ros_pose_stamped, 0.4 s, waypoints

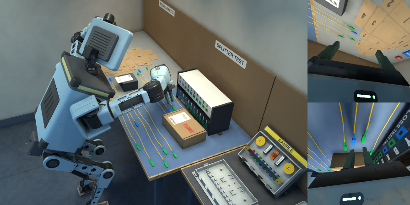R 598 -102 74, 15 -42 -90, 95 32 0, 25. L 446 423 275, 37 11 -92, -29 96 0, 110. Base. Camera -72 -1368 1149, 32 73 -61, 92 -40 0
right_pose: {position: {x: 0.5978, y: -0.1019, z: 0.0740}, orientation: {x: 0.566, y: 0.792, z: -0.133, w: 0.186}}
right_gripper: {position: 0.0246}
left_pose: {position: {x: 0.4455, y: 0.4229, z: 0.2751}, orientation: {x: -0.143, y: 0.970, z: 0.028, w: 0.195}}
left_gripper: {position: 0.1100}
base: {forward: 0.0000, left: 0.0000, turn_left: 0.000}

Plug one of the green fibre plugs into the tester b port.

right_pose: {position: {x: 0.6257, y: -0.0971, z: 0.0444}, orientation: {x: 0.629, y: 0.733, z: -0.165, w: 0.200}}
left_pose: {position: {x: 0.4455, y: 0.4229, z: 0.2751}, orientation: {x: -0.143, y: 0.970, z: 0.027, w: 0.195}}
